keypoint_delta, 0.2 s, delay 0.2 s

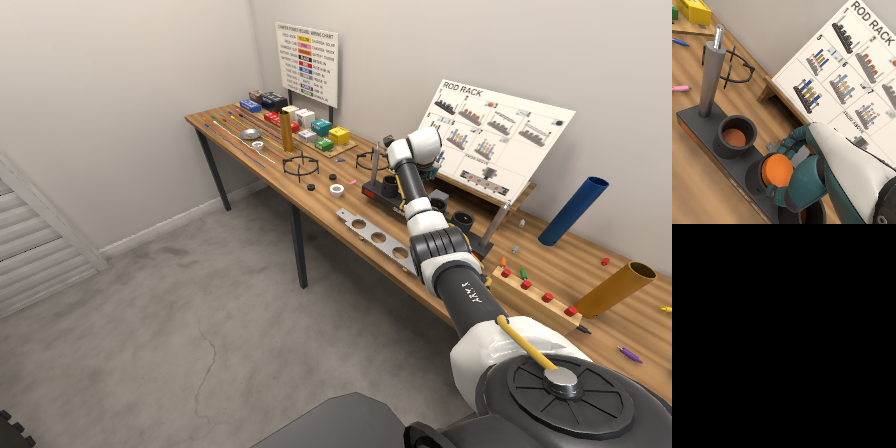R 269 495 698, 0 100 0, 52 0 85, 43, tips 16 14 124, 24 72 125, 6 73 125, -10 42 56, -22 42 51. Base. Head -28 42. Camera 650, 1 70 72, 100 -2 0

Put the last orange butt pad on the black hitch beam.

R500503500508501513492501488t500506500i500497500m500497500r500500500l501499500 B500500500
